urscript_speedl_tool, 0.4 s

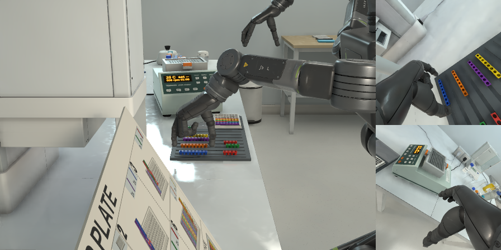R 266 220 1630, 0 100 0, -100 0 4, 96, tips 15 -12 123, 21 106 124, 4 106 125, -13 107 122, -28 104 102. L 8 388 1049, 0 100 0, 100 0 -6, 54, tips 15 1 124, 16 -94 125, 6 -43 74, -10 -40 66, -22 -39 59. Base. Camera 1280, 0 31 95, 100 1 0

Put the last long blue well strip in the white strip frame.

speedl(in_tool([0.000, 0.000, 0.000, 0.00, 0.00, 0.00]), a=5) # right
rq_move(0) # right
set_thumb([0.000, 0.000, 0.000]) # right
set_index([0.000, 0.000, 0.000]) # right
set_middle([0.000, 0.000, 0.000]) # right
set_ring([0.000, 0.000, 0.000]) # right
set_little([0.000, 0.000, 0.000]) # right
speedl(in_tool([-0.004, 0.000, 0.001, 0.00, 0.00, 0.00]), a=5) # left
rq_move(109) # left
set_thumb([0.000, 0.000, 0.000]) # left
set_index([0.000, 0.000, 0.000]) # left
set_middle([0.000, 0.000, 0.000]) # left
set_ring([0.000, 0.000, 0.000]) # left
set_little([0.000, 0.000, 0.000]) # left
set_base([0.000, 0.000, 0.000])
